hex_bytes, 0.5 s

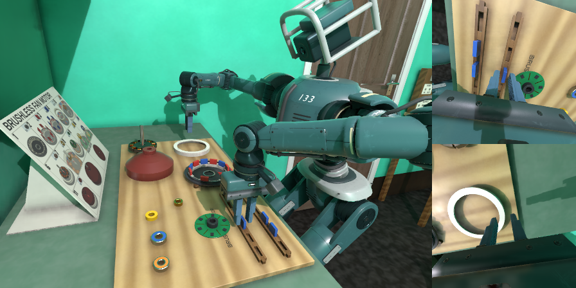R -101 353 1027, 1 100 0, -30 1 95, 28. L 84 388 489, 0 100 0, -95 0 -31, 20. Base. Camera 431, 2 38 93, 100 -5 0

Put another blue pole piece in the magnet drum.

800800800800800800BDB8007FF8057F57F6801FFF800800800
